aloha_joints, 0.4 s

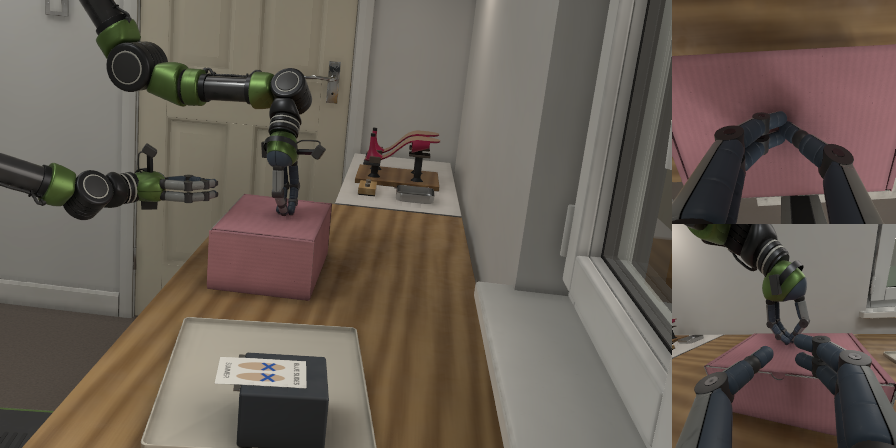R joints -28 -21 91 137 -30 -53, 475 -26 168, 99 13 5, 13 -99 0, 23, tips 0 -20 145, 12 19 147, -12 19 147. L joints -17 30 64 40 -87 89, 626 -16 133, 10 -3 -99, -27 -96 0, 0, tips 0 3 144, 12 -6 146, -12 -5 145. Torso joints 690. Base. Camera 657 -1600 555, 5 96 -27, 100 -2 9
[-0.291, 0.523, 1.114, 0.699, -1.526, 1.559, 0.00, 0.000, 0.003, 0.144, 0.012, -0.006, 0.146, -0.012, -0.005, 0.145, -0.485, -0.372, 1.580, 2.397, -0.526, -0.917, 0.18, 0.000, -0.020, 0.145, 0.012, 0.019, 0.147, -0.012, 0.019, 0.147, 0.690, 0.000, 0.000, 0.000]

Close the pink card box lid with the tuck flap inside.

[-0.290, 0.521, 1.098, 0.700, -1.512, 1.547, 0.00, 0.000, 0.002, 0.144, 0.012, -0.004, 0.146, -0.012, -0.003, 0.145, -0.477, -0.403, 1.634, 2.389, -0.501, -0.903, 0.18, 0.000, -0.021, 0.145, 0.012, 0.020, 0.147, -0.012, 0.020, 0.147, 0.690, 0.000, 0.000, 0.000]
